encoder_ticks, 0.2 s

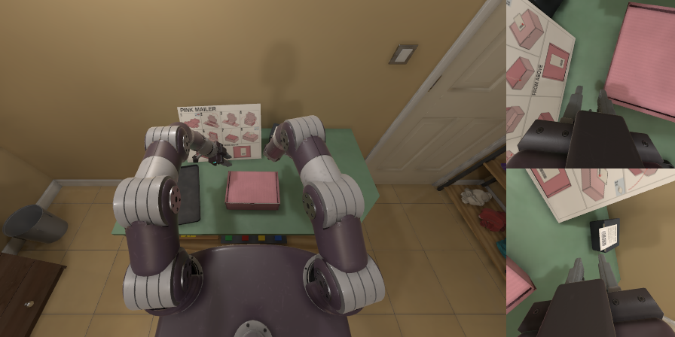R joints -14 54 16 84 49 -24 -118, 647 -109 898, 71 -14 -70, 68 -13 72, 30. L joints 4 46 38 57 52 37 -133, 584 121 874, 23 -46 -86, -97 -10 -21, 30. Torso joints 742. Base. Head 0 54. Camera 16 1 1608, 58 0 -81, 0 -100 0
1883,2661,2229,2998,2605,1772,707,30,2095,2572,2480,2702,2635,2474,534,30,742,0,0,2048,2048,2667

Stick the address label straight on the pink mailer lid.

1882,2788,2157,2874,2720,1718,609,30,2095,2573,2479,2701,2634,2475,534,30,742,0,0,2048,2048,2667
